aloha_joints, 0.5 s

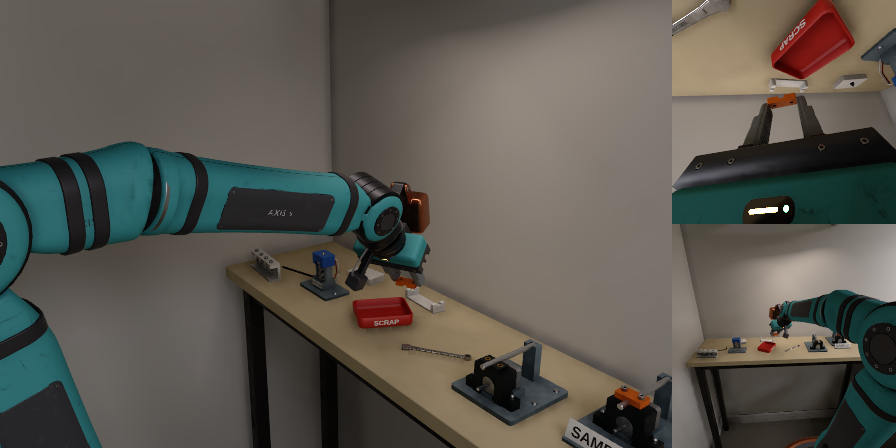R joints 37 -17 122 17 35 -25, 525 -306 97, 62 -26 -74, 39 92 0, 35. Camera -504 -324 526, 94 13 -31, 13 -99 -1
[0.650, -0.302, 2.134, 0.300, 0.605, -0.429, 0.32]

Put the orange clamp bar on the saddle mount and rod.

[0.909, -0.392, 2.195, 0.293, 0.640, -0.427, 0.23]
